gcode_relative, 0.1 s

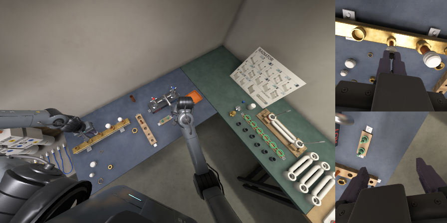R 462 33 231, 0 0 -100, 0 -100 0, 94. L 167 547 162, 0 0 -100, 82 -58 0, 9. Base. Head 22 69. Camera 212 21 944, 34 14 -93, 37 -93 0

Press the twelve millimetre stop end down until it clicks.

T2 G91 G1 X0.0 Y0.0 Z0.0 A0.0 B0.0 C0.0 S0.0
